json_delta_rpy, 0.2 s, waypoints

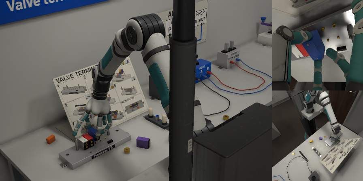R 617 -26 79, 3 22 -98, -98 -18 -7, 48, tips 0 -33 146, 89 -29 145, 15 21 144, -21 30 147, -90 -29 145. Base. Camera -527 703 935, 68 -57 -45, -66 -75 -3

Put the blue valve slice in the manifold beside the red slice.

{"arm": {"position": {"x": 0.9, "y": 5.0, "z": -3.0}, "rotation": {"roll": -0.6, "pitch": 0.3, "yaw": 0.7}, "grip": 0.21, "thumb": {"thumb_x": 0.0, "thumb_y": 7.7, "thumb_z": -2.8}, "index": {"index_x": -0.3, "index_y": 0.0, "index_z": 0.1}, "middle": {"middle_x": 0.4, "middle_y": -0.1, "middle_z": 0.1}, "ring": {"ring_x": 5.1, "ring_y": -12.2, "ring_z": -4.0}, "little": {"little_x": 0.3, "little_y": 0.1, "little_z": 0.1}}, "base": {"forward": -0.1, "left": -0.1, "turn_left": 0.0}}
